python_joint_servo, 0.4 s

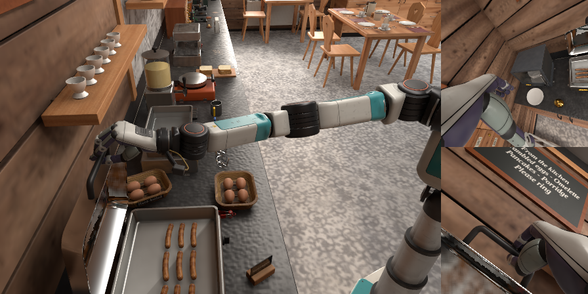R joints 83 40 -58 25 -30 -19 90, 780 -641 1391, 69 -52 -50, 40 -30 86, 0, tips 16 40 121, 21 57 121, 4 51 122, -12 52 119, -27 55 107. L joints 130 12 -81 66 -92 100 -126, 522 -10 1595, 0 0 -100, -100 0 0, 93, tips 15 10 122, 21 -103 119, 4 -105 123, -13 -106 119, -28 -101 98. Torso joints 597. Camera 1013 -53 1819, -60 -55 -58, -67 74 -1
right.servo_j([1.453, 0.697, -1.006, 0.439, -0.526, -0.331, 1.573])
right.gripper.move(0.000)
right.move_thumb(0.016, 0.040, 0.121)
right.move_index(0.021, 0.057, 0.121)
right.move_middle(0.004, 0.051, 0.122)
right.move_ring(-0.012, 0.052, 0.119)
right.move_little(-0.027, 0.055, 0.107)
left.servo_j([2.272, 0.215, -1.408, 1.149, -1.597, 1.749, -2.207])
left.gripper.move(0.093)
left.move_thumb(0.015, 0.010, 0.122)
left.move_index(0.021, -0.103, 0.119)
left.move_middle(0.004, -0.105, 0.123)
left.move_ring(-0.013, -0.106, 0.119)
left.move_little(-0.028, -0.101, 0.098)
torso.move(0.597)

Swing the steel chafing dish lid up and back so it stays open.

right.servo_j([1.454, 0.696, -1.005, 0.441, -0.523, -0.334, 1.570])
right.move_thumb(0.016, 0.039, 0.121)
right.move_index(0.021, 0.058, 0.122)
right.move_middle(0.004, 0.052, 0.122)
right.move_little(-0.027, 0.056, 0.107)
left.servo_j([2.272, 0.218, -1.408, 1.153, -1.597, 1.749, -2.205])
